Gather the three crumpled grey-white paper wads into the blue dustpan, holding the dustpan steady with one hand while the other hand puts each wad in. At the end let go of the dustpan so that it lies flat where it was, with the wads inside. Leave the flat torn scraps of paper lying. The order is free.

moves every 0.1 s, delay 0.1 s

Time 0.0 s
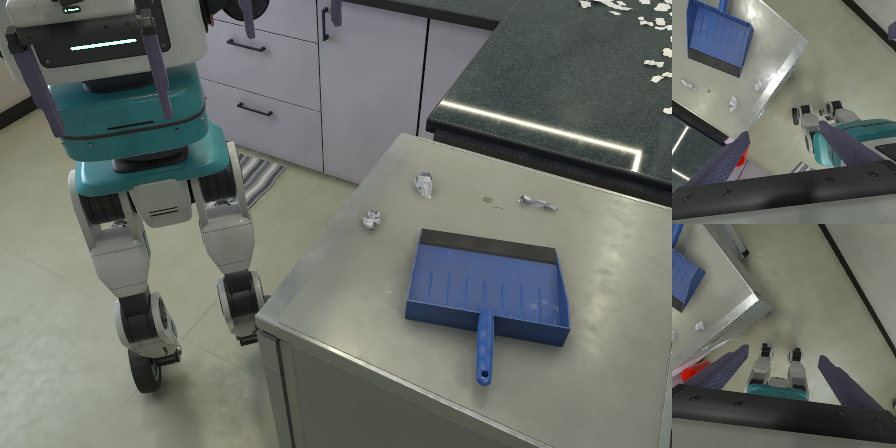C544 R426604406500600500404500472128e352553402 L483597461500600500404500472128e514551526

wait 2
L503500498499497501500
L508499495497492502500
L513499493496488503500
L517500491495483505500
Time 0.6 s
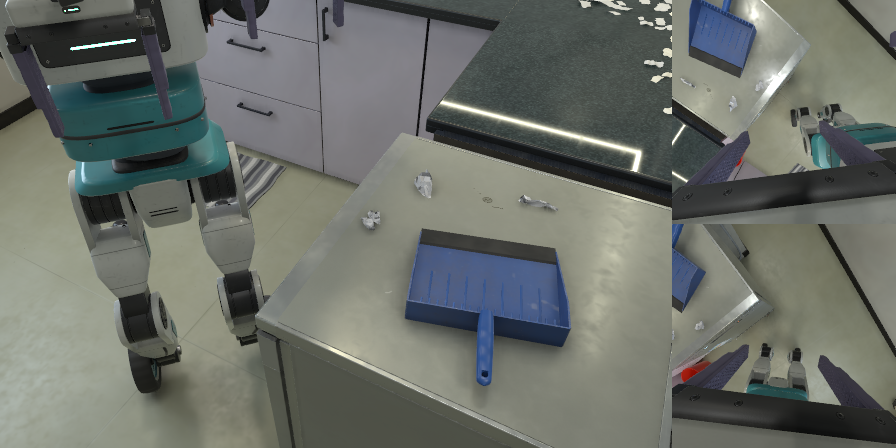C544 R426604406500600500404500472128e352553402 L485597460498600498406498466128e514552527

L522501488494478507500
L528503486494474508500
L532505484495471510500
L535509482496468511500e516531500
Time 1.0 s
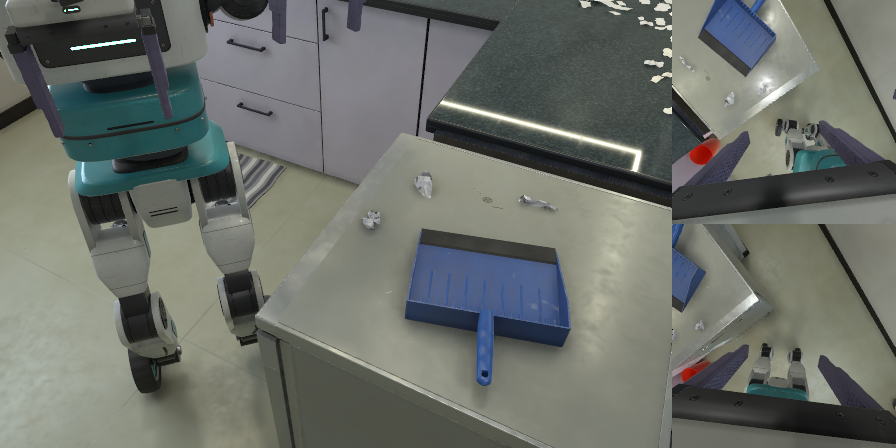C544 R426604406500600500404500472128e352553402 L494598454490599488422485439128e519561529

L538515481498465512500e517535497
L539522480500464514500e516536494
L538528478502463515500e516539490
L535534475504463515500e515539485
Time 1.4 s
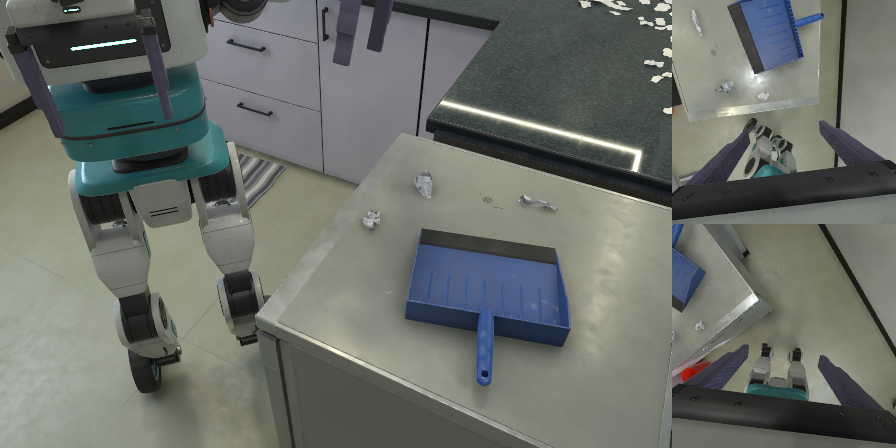C544 R426604406500600500404500472128e352553402 L510604446480595477467471410128e526576528

L531540472507463514500e514537479
L526545470510464513500e512535474
L520548468512466512500e510534469
Re500499500 L515550467514468510500e508529465
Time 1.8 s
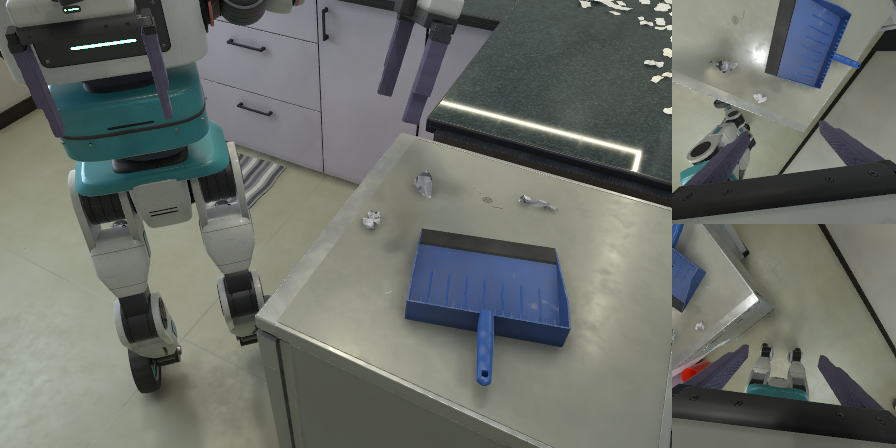C544 R426604406500600500404500472128e352553402 L524621434472592473527480406128e532593519

L510549466515470506500e505523464
L506547465515471503500e503519460
L502544467515474500500e500515462
L501538470514476497500e499508462
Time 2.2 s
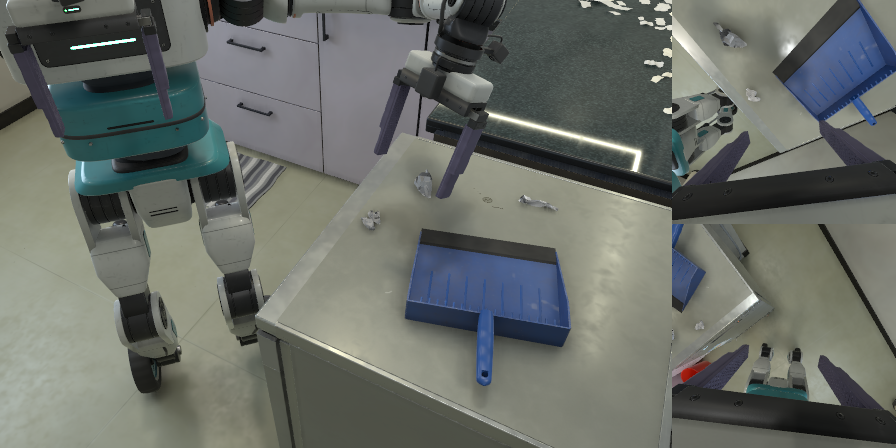C544 R426604406500600500404500472128e352553402 L528643419472594481567505426128e535604502

L500532472512478494500e497505464
L501526475510481492500e495504467
L501521478508483492500e495499470
L502516481506486491500e495498474
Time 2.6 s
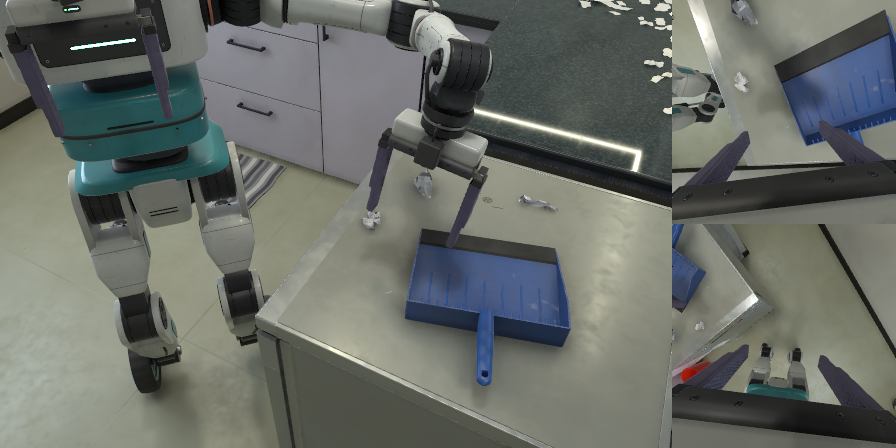C544 R426604406500600500404500472128e352553402 L528657407483598493588512454128e533607485

L503511484505488491500e495497479
L503507487503490493500e495498483
L503504491502493494500e496499487
L502503495501496496500e498499493
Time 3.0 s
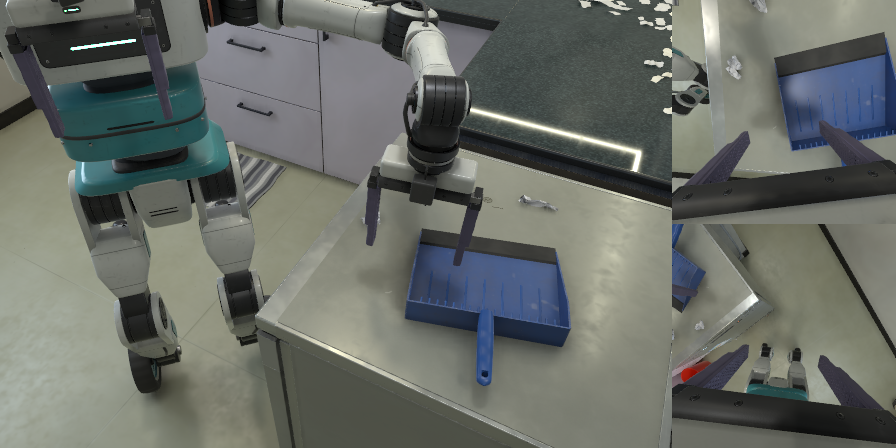C544 R426604406500600500404500472128e352553402 L529663400496600499596504473128e531606475

L501502497e500498498
L500500499
hold
hold
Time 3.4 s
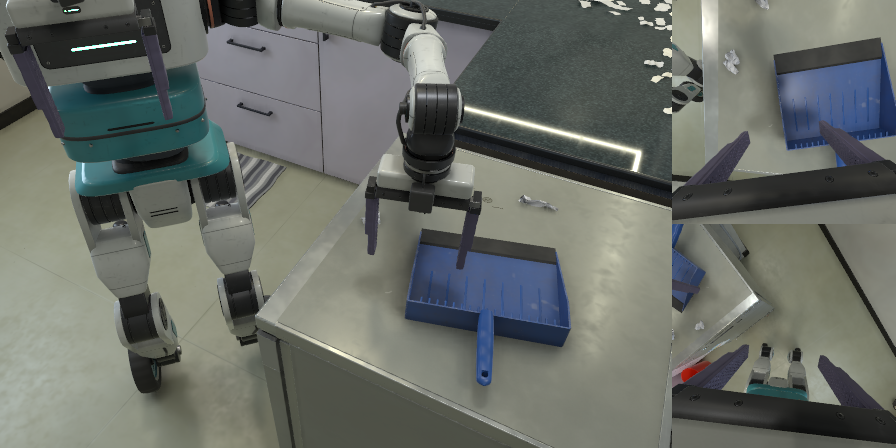C544 R426604406500600500404500472128e352553402 L530663398500600500597500476128e530605473

hold
L500511500500500499460
L499522500501500499460
L499530500501500500460
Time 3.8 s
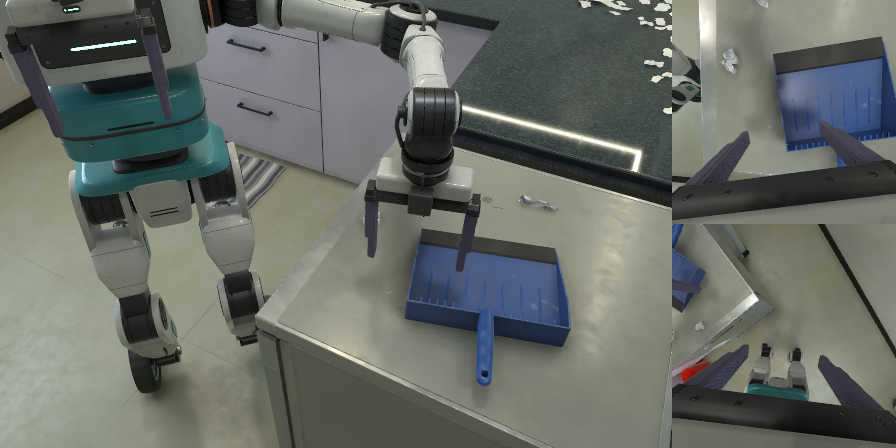C544 R426604406500600500404500472128e352553402 L530667399501600500597499476128e530606473

L499532499500500500460
L500528500500500500460
L500521500499500500460
L500511500499500500467
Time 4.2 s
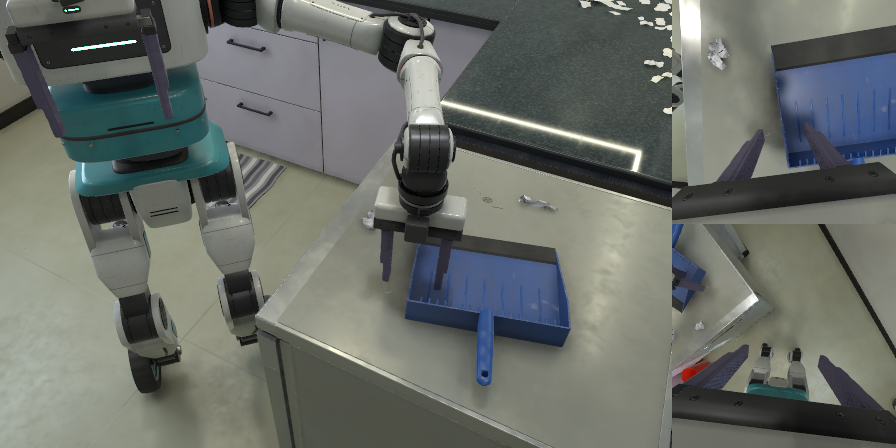C544 R426604406500600500404500472128e352553402 L530679398500600501597500477063e529610473

hold
L500500500
L499500500500500500460
hold
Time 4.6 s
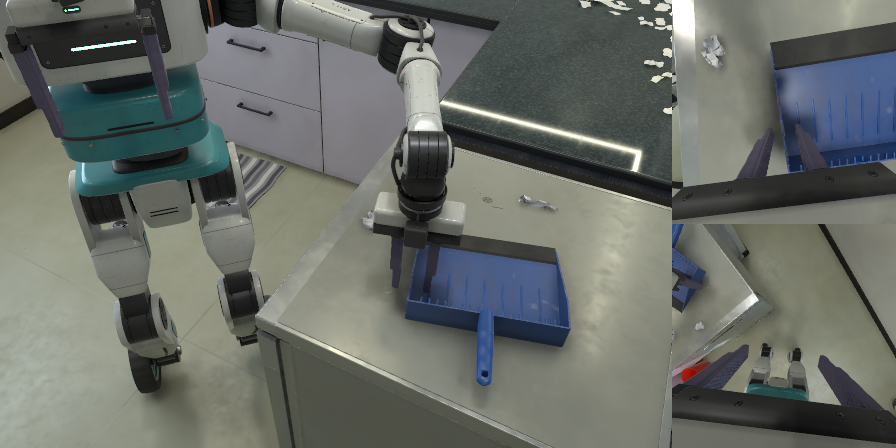C544 R426604406500600500404500472128e352553402 L530681398500600500597500477030e529611473

hold
hold
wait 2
R503505498499497498460 L498493501500502500500
R506510496497494496460 L496486504500505500500
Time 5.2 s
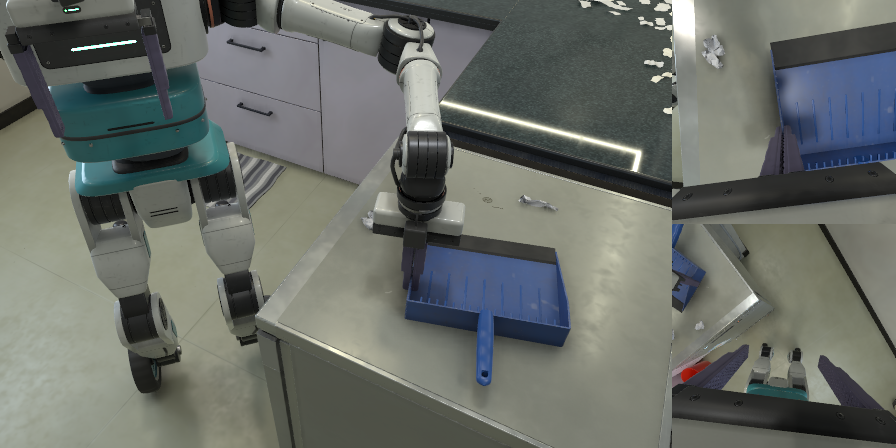C544 R426604406500600500404500472128e352553402 L529681398500600500597500476002e529611473

R509516494495492493460 L493488508500510499500
R511521493494489491500 L489495512500515499500
R513524492493487491460 L487499514500518499500
R514524492493487490462 L487499514500518499500
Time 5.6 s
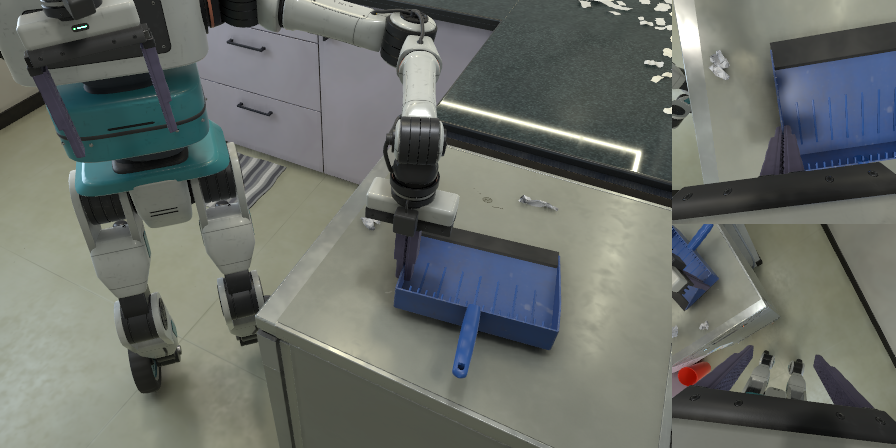C544 R429611403510599494409507460100e349557399 L526677402500600500592500462002e531610477

R514523493493487490500 L488499514500518499500
R514523492493487490500 L490499513500518500500
R514523492493487490500e488515492 L492499513501518500500
R514523493493487490500 L492499513500518499500
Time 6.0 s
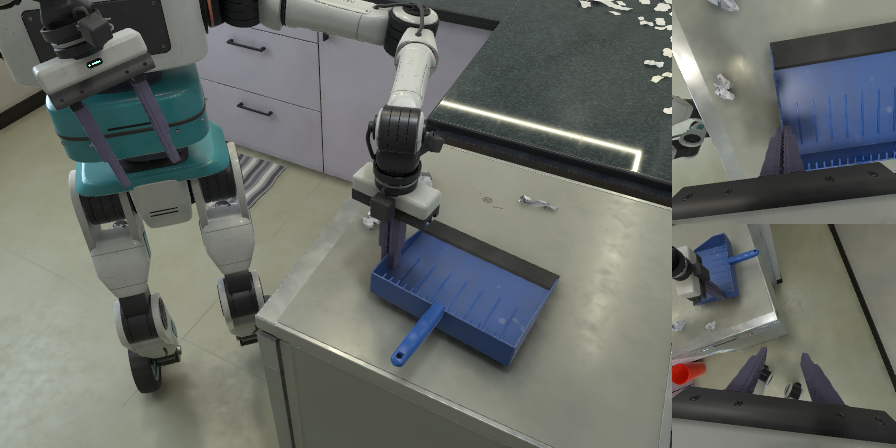C544 R436622400526596487420514441062e344564395 L521677408500600500578500437002e532609482

R514523493493487490500 L494499512500518499500
R514523494493487490500 L495499511500518499500
R514523493493487490500 L497500510500518499500
R514523494493487490500 L498499510499518499500
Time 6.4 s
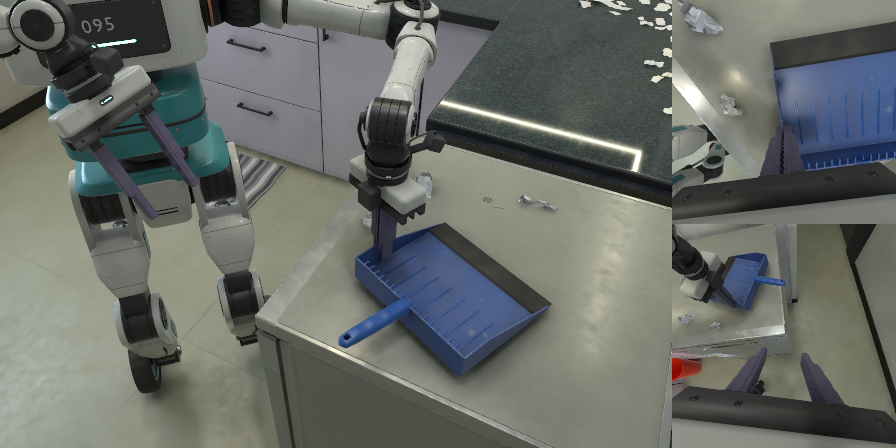C544 R442632396543589484436517425062e340573392 L518677413500600500557500418002e533608487

R514523494493487490500 L499499509499517499500
R513522494493487490500 L499499507499517499500
R513522494493487490500 L500499506500518499500
R514522494493487490500 L502499506500518499500
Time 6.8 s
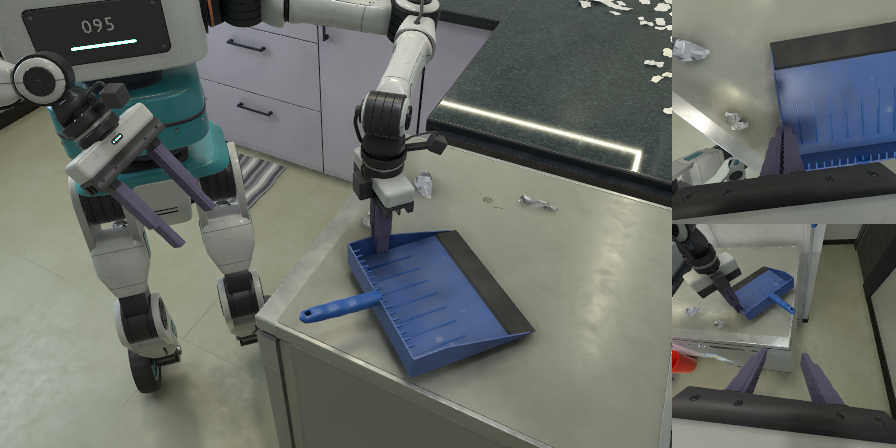C544 R448643394559580485456516412062e335584389 L517677417501600500532499405002e534607491

R514522495493487490500 L502500505499517500500
R513522495493487490500 L502501503499514500500
R512522495493487490500 L501506502499509499500
R512522495493487490500e497520501 L501512501500505500532
